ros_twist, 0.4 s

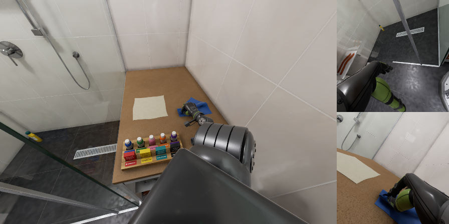R 312 -602 853, 58 -29 -77, 63 -44 64, 0, tips 15 36 123, 22 48 125, 5 51 125, -13 47 122, -27 48 109. L 280 320 724, -17 0 -99, -99 0 17, 96, tips 15 12 123, 21 -106 124, 4 -106 125, -13 -107 122, -28 -104 102. Base. Head -55 45. Camera 65 -67 1416, 41 -58 -71, -82 -57 0

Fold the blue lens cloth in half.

right_twist: {linear: {x: -0.008, y: 0.007, z: -0.002}, angular: {x: 0.00, y: 0.00, z: 0.00}}
right_gripper: {position: 0.005}
right_thumb: {thumb_x: -0.010, thumb_y: -0.084, thumb_z: 0.036}
right_index: {index_x: 0.010, index_y: 0.080, index_z: 0.027}
right_middle: {middle_x: -0.003, middle_y: 0.048, middle_z: 0.010}
right_ring: {ring_x: 0.000, ring_y: 0.034, ring_z: 0.000}
right_little: {little_x: -0.006, little_y: 0.041, little_z: 0.002}
left_twist: {linear: {x: 0.000, y: 0.000, z: 0.000}, angular: {x: 0.00, y: 0.00, z: 0.00}}
left_gripper: {position: 0.096}
left_thumb: {thumb_x: 0.000, thumb_y: 0.000, thumb_z: 0.000}
left_index: {index_x: 0.000, index_y: 0.000, index_z: 0.000}
left_middle: {middle_x: 0.000, middle_y: 0.000, middle_z: 0.000}
left_ring: {ring_x: 0.000, ring_y: 0.000, ring_z: 0.000}
left_little: {little_x: 0.000, little_y: 0.000, little_z: 0.000}
cmd_vel: {linear: {x: 0.000, y: 0.000}, angular: {z: 0.000}}
head: {pan: 0.00, tilt: 0.00}
